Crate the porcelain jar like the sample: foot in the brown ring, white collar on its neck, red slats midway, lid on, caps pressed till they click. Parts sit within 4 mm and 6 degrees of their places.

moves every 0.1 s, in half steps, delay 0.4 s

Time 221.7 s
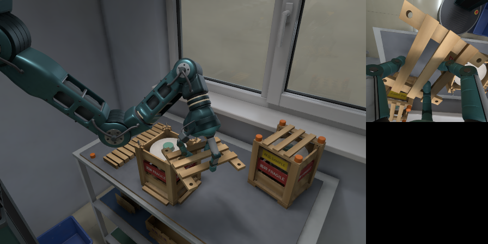C532 R507614389500600500454500589065t500443651i528516649m472516649e446595398

Ri493477494m505477494 B500500576
Ri493477494m505477494 B500500573
Ri493477494m505477495 B500500568
Ri493477494m505477495 B500500559
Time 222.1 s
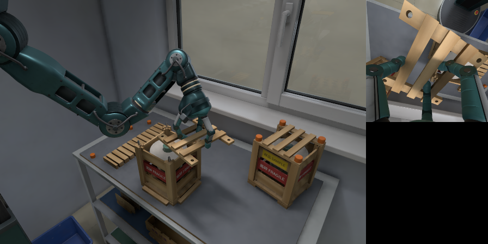C532 R503614415500600500437500578065t500443651i528516649m472516649e441595411

Ri493477494m505477495 B500500547
R501500498i493477494m505477495 B500500533
Ri493477494m505477495 B500500518
R501500496i493477494m505477495
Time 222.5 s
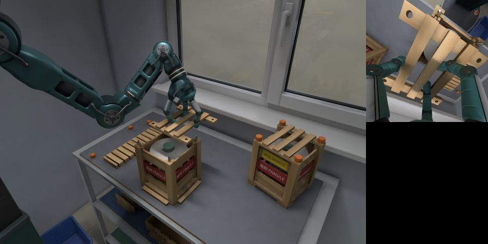C532 R493614440500600500422500563065t500443651i528516649m472516649e434595424

Ri493477494m505477495
Ri493477494m505477495
Ri493477494m505477494
R500498500i493477494m505477494
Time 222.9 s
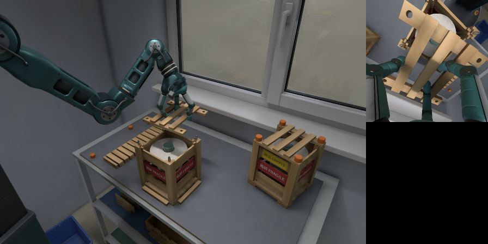C532 R488614450500600500417500556065t500443651i528516649m472516649e429595430

Ri493477494m505477495
Ri493477494m505477495
Ri493477494m505477495
Ri493477494m505477495
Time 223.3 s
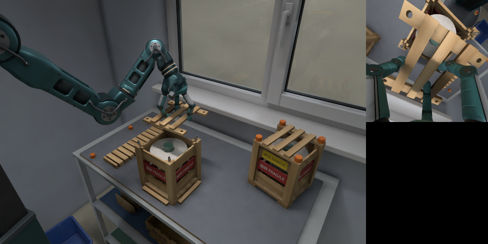C532 R488614449500600500417500556065t500443651i528516649m472516649e429595430

Ri493477494m505477495
R497502497i493477494m505477495
R486512477500504500500i493477494m505477495
R474526455500508500500i493477494m505477494
R467536442500510500500i493477494m506477494
R465538442500510500500i493477494m505477495
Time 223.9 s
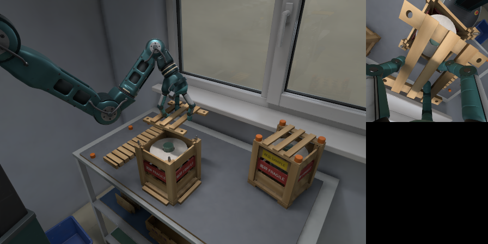C532 R488614449500600500417500556065t500443651i528516649m472516649e429595430

R472534452500510500500i493477494m505477495
R482528470499508502500i493477494m505477495
R491516487i493477494m505477495
R497506497i493477494m505477495
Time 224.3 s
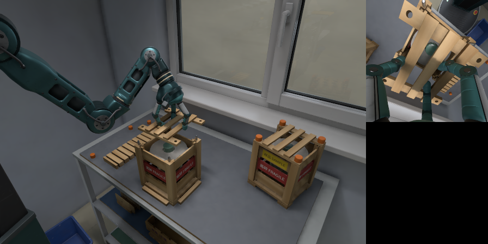C532 R483620440500600500421500561065t500443651i528516649m472516649e424600424

R500500500i493477494m505477494
Ri493477494m506477494
R500500500i493477494m506477495
R498506501499500498500i493477494m505477495
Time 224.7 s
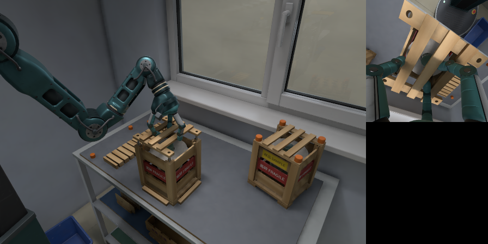C532 R480625435500600500423500564065t500443651i528516649m472516649e419604419

R497514503497500495500i493477494m505477495
R499518504i493477494m506477494
R499518502i493477494m506477494
R500518500i493477494m506477494
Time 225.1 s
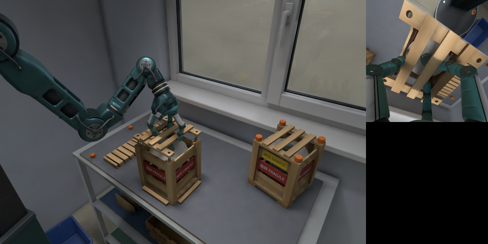C532 R479625435500600500423500564065t500443651i528516649m472516649e418604419

R500520500i494477494m506477494
R500518500i494477494m505477495
R500516500i493477494m505477495
R500510500i493477494m506477495
